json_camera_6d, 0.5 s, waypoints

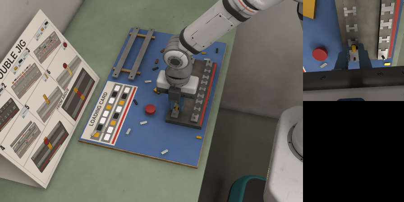R 75 14 1197, 2 63 78, 96 20 -19, 18. Camera 991, -3 -63 -77
{"arm": {"position": [0.075, 0.014, 1.197], "rotation": [0.274, -0.753, 0.598, 0.961, 0.198, -0.191], "gripper": 0.018}}

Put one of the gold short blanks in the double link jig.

{"arm": {"position": [0.071, 0.006, 1.191], "rotation": [0.232, -0.761, 0.606, 0.972, 0.164, -0.166], "gripper": 0.018}}
